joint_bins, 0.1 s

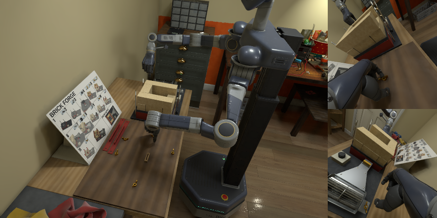R joints 30 77 -80 40 111 -84 -82, 591 -189 130, -6 0 -100, 0 100 0, 29, tips 15 17 124, 15 77 126, 6 44 74, -10 41 66, -21 39 60. L joints 76 61 -93 78 99 -71 -79, 438 313 32, 0 0 -100, -26 97 0, 20, tips 15 -22 125, 15 -71 125, 6 -43 74, -10 -40 66, -21 -39 60. Torso joints 600. Base. Camera 282 1131 832, 12 -80 -59, -98 -20 8

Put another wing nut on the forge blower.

128 128 128 128 128 128 128 75 128 128 128 128 128 128 128 128 128 128 128 128 128 128 128 128 128 128 128 128 128 128 53 128 128 128 128 128 128 128 128 128 128 128 128 128 128 128 128 128 128 128
